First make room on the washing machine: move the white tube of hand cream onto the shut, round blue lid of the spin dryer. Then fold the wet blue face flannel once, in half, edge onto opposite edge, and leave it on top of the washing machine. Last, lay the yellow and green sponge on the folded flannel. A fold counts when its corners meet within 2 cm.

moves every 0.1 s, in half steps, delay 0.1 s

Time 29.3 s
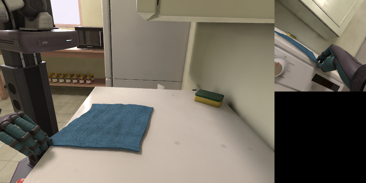C524 R448570332581558495558418497001t515535625i522552626m504549626r487548621l472549610e342507378

R504486502500500509500t501510497i498491497m500498499
R511470500501500518500t502514495i498487495m500497498
R517458501500500524500t502517494i498485495m500496498
R522450501500500529500
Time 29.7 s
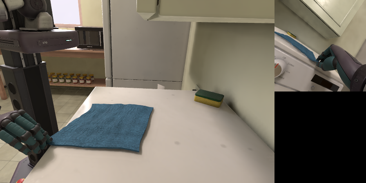C524 R449567332578562496562422497000t514539625i521553627m504547625r487547621l472549610e341500377

R521452503501500527500
R516462503501500522500
R510474502500500515500
R505484502500500509500
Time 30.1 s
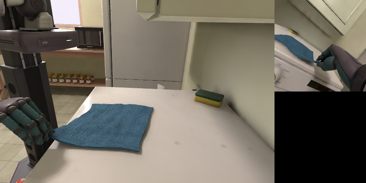C524 R452561332568573496573432496000t514540625i520553626m504546625r487547621l472549610e343488375

hold
hold
hold
hold
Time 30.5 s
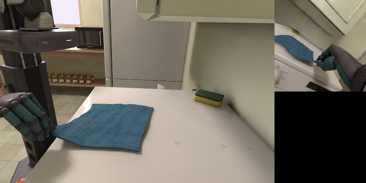C524 R452560332566575496575434496000t514540625i520553626m504546625r487547621l472549610e343486375

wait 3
R509490500500500504500
R522480499501502513500
R550460496502502525500
R577448495503504538500
R598444491504504545500
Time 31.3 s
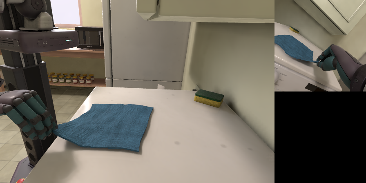C524 R456557331560580496580440495000t514540625i520553626m504546625r487547621l472549610e349477372

R609450492504504550500
R616464491503504552500
R619476488503504552500
R622494487502506549500
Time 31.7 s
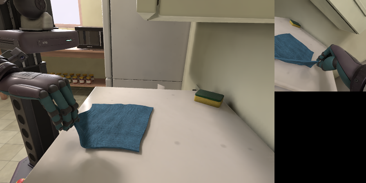C524 R472550330536593498593464492000t514540625i520553626m504546625r487547621l472549610e376454368

R620510486501506547500
R617530489503506543500
R610548490502506540500
R595560492502504536500
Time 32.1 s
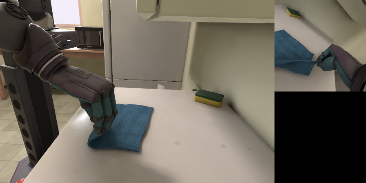C524 R490553327511599499599489489000t514540625i520553626m504546625r487547621l472549610e411447371

R579564496501504533500
R556552497502504525500
R535540500501502518500
R517522501
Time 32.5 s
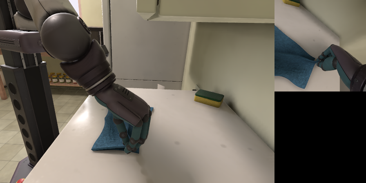C524 R502563326494600501599506487000t514540625i520553626m504546625r487547621l472549610e432454376

hold
R502502501
hold
hold
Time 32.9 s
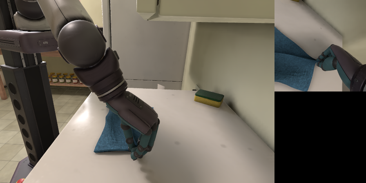C524 R504565326491600501599509487000t514540625i520553626m504546625r487547621l472549610e434456376

hold
hold
hold
R497500501
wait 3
Rt502512495i500489496m500501499r500502501l499503500
Rt501499499i501502500m500508501r499512502l497511501
Rt501484500i500515501m499521502r499522501l498521501
Rt501480500i499517499m500528502r499523500l500521500
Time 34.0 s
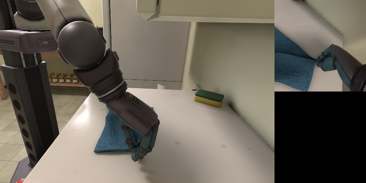C524 R503565326491600501599509487000t514538624i522555627m504552625r487555623l470556610e433456376

R497496501t500481500i499519499m501519500r501513499l502514499
Rt500491500m501509499r501508499l501508499
Ri500505499l501506499
R499498502
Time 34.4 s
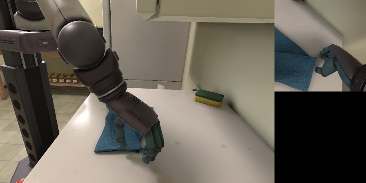C524 R503565326491600501599509487042t515518624i521575626m504575626r487574622l471575610e433456376

Rl501502500
hold
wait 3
R499496502
R499488502
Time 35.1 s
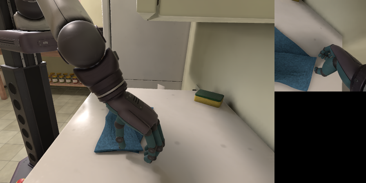C524 R503565326491600501599509487042t515518625i521575625m504575626r487576622l472578609e433456376

R499476502
R494460517500498500500e499466517
R488444543500494496500e482442520
R479446576501488494500
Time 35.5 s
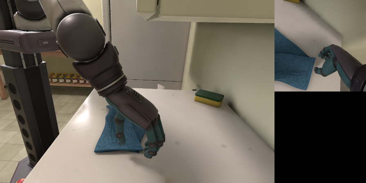C524 R503560328491600501599509488042t515518625i521575625m504575626r487576622l472578609e433451378

R471464603500482489500
R466486621501480487500
R464500629499478487500
R465504631499478487500
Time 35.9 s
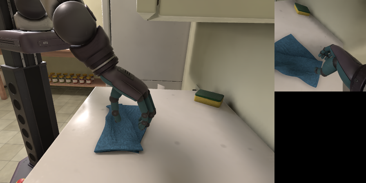C524 R499556345498600500600502497042t515518625i521575625m504575626r487576622l472578609e422441379

R465504633499476487500
R467504628501478487500
R467502617501480487500
R474502598502484490500
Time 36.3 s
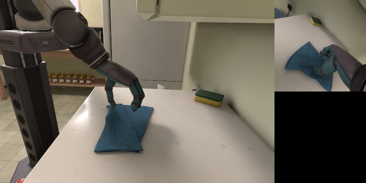C524 R494557365505600500599495510042t515518625i521575625m504575626r487576622l472578609e409440375

R479502572501486492500
R489500545
R494500524
hold
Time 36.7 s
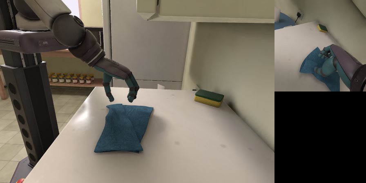C524 R491557374508600501598492516042t515518625i521575625m504575626r487576622l472578609e403442373

hold
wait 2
R500506509499500508500t500506500i500491501m500495500r500495500l500490500
R503512519497498516500
R507522529496498529500t500506500i500495500m500495500r500495500l500496500
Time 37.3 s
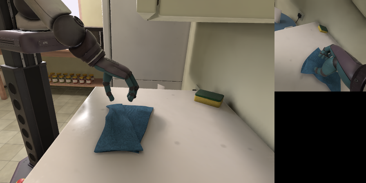C524 R491558375506600501599494516035t515521625i521570626m504573626r487573622l472572610e406440374

R510528535493496534500t500505500i500497500m500494500r500495500l500498500
R508534532492498532500t500502500m500498500r500495500
R505536522495498522500t500508498i500494499m500498499
R500532511497500512500t500502500i500500499m500498500
